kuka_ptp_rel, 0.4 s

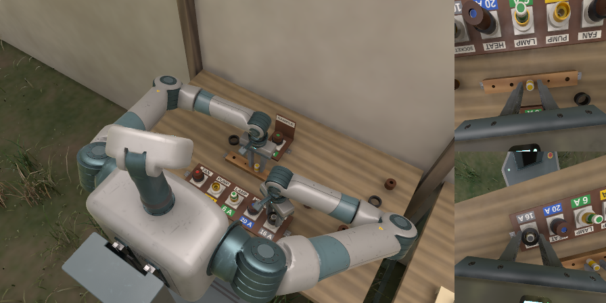R joints 63 36 -91 135 62 -93 123, 381 -129 67, 0 0 -100, 42 91 0, 45. L joints 71 22 -92 102 71 -85 84, 541 41 50, 0 0 -100, -4 100 0, 39. Torso joints 823. Base. Camera -150 -356 1292, 45 35 -82, 56 -83 -4

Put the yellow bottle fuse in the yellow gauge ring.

R: PTP_REL {A1 -0.40, A2 0.00, A3 -0.21, A4 -0.34, A5 -0.55, A6 0.24, A7 -0.25}
R: GRIP(35.4)
